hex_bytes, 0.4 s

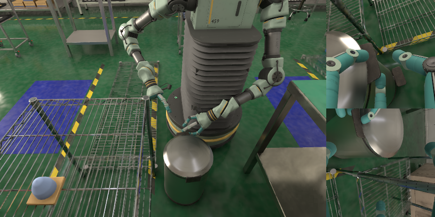R -18 693 705, 35 58 -73, -55 -51 -66, 141, tips 0 -78 147, 67 39 147, -68 40 147. L 115 794 669, -79 61 -6, -15 -10 98, 41, tips 0 29 147, 25 -15 147, -24 -14 147. Camera 1161, -1 69 73, 100 2 0

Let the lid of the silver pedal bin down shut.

8008008008008008000208008008008008008008008008008D783D53A800800800B5A800800800800800800800800800
